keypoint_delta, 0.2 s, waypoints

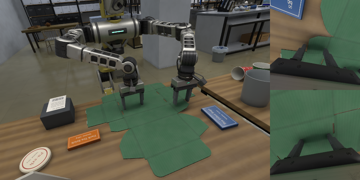R -42 433 585, 0 100 0, -94 0 -35, 81. L 193 420 578, -6 100 -2, -94 -6 -35, 60. Base. Camera 448, -4 51 86, 100 8 0

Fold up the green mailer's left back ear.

R500510500500500500500500500 L522507508462479485458508484 B500500500
